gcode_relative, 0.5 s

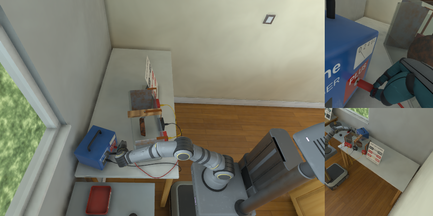R 624 -173 865, 42 -21 -88, -32 -94 7, 0, tips 11 35 103, 13 48 105, 5 38 53. Base. Camera 432 383 1906, -6 -65 -76, -100 2 7

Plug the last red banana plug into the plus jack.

G91 G1 X3.3 Y0.1 Z1.4
M100 (thumb) 0.3 -0.5 1.8
M100 (index) 0.2 0.4 1.1
